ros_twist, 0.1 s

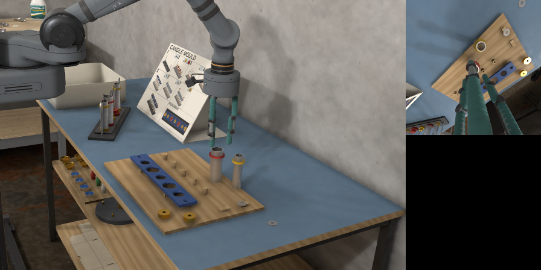R 531 -265 143, 0 0 -100, -3 -100 0, 49. Base. Camera -215 -1425 693, 48 80 -37, 87 -50 5

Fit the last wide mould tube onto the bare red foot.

twist: {linear: {x: 0.000, y: -0.001, z: -0.021}, angular: {x: 0.00, y: 0.00, z: 0.00}}
gripper: {position: 0.049}
cmd_vel: {linear: {x: 0.000, y: 0.000}, angular: {z: 0.00}}
